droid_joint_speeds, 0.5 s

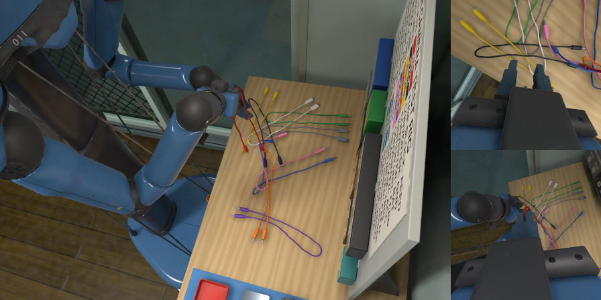R joints -39 8 134 33 -105 -27, 332 141 385, 5 72 -69, 100 -7 -1, 3. L joints 2 -37 128 -11 -64 23, 308 262 124, 44 18 -88, 39 -92 0, 30. Torso joints 801. Base. Camera 599 -380 1156, -27 41 -87, 95 28 -16

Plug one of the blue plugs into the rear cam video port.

[0.00, 0.00, 0.00, 0.00, 0.00, 0.00, 1.00, 0.00, 0.00, 0.00, 0.00, 0.00, 0.00, 0.68, 0.000, 0.000, 0.000, 0.000]
